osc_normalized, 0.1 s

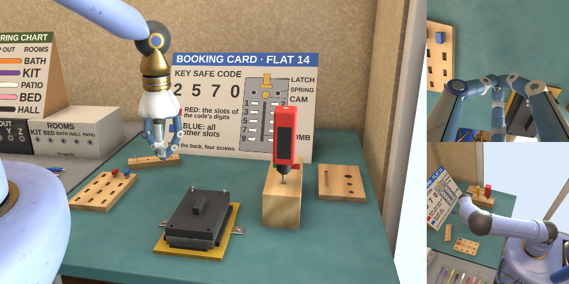R 523 -85 856, 1 0 -100, -29 -96 0, 0, tips 0 -8 145, 5 3 144, -7 4 145. Base. Camera -249 -402 1197, 90 23 -36, 24 -97 -4

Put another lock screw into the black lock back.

[-0.119, -0.094, 0.010, -0.003, -0.004, 0.017, 1.00, 0.000, 0.000, 0.000, 0.000, 0.000, 0.000, 0.000, 0.000, 0.000, 0.000, 0.000, 0.000]
